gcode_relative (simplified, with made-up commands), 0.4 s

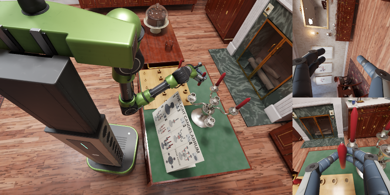R 332 -649 1077, 23 -84 -50, -97 -26 -1, 13, tips 0 -13 144, 12 16 146, -12 17 146. L 501 326 1083, 95 24 -18, -17 -4 -98, 80, tips 0 49 146, 12 -48 147, -12 -48 147. Base. Camera -347 -345 1817, 53 5 -85, 12 -99 2

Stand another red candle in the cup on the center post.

T1 G91 G1 X-68.4 Y-33.1 Z57.7 A0.0 B0.0 C0.0 S0.0
T2 G91 G1 X0.0 Y0.0 Z0.0 A0.0 B0.0 C0.0 S79.9
